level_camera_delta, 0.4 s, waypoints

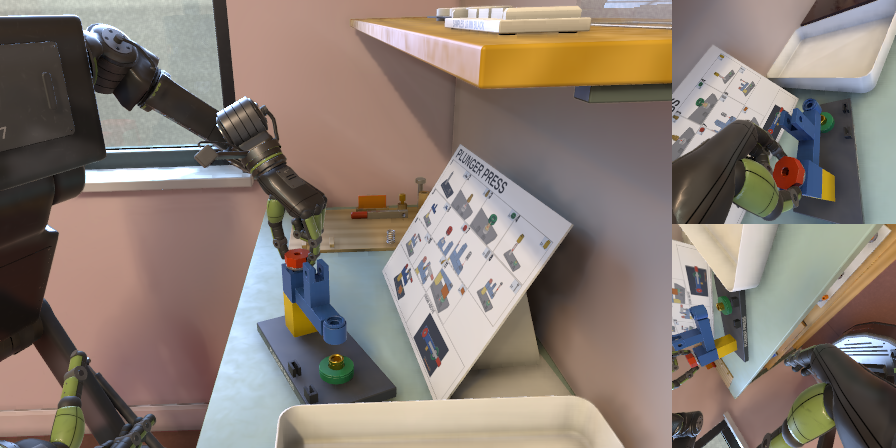R -270 402 498, 6 -17 98, 44 89 13, 96, tips 15 -12 123, 21 106 124, 4 106 125, -13 107 122, -28 104 102. L -71 351 758, 0 100 0, -84 0 54, 19, tips 15 -24 124, 15 -73 125, 6 -43 68, -9 -40 61, -21 -39 55. Base. Camera 504, -1 37 93, 100 3 0

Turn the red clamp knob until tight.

R500500500 L500500499500528500485t500488498i501511498m500500497r500499496l500500497 B500500500
